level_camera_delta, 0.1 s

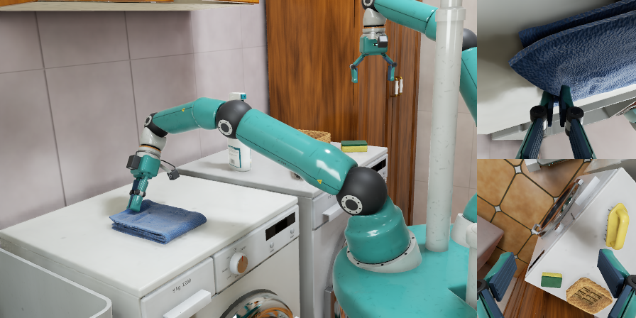R 395 170 1439, 0 100 0, -100 0 -4, 96. L -299 430 1178, -26 81 -53, 64 -27 -72, 6. Camera 469, -1 26 97, 100 5 0

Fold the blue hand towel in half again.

R500500500 L505482496500500500499
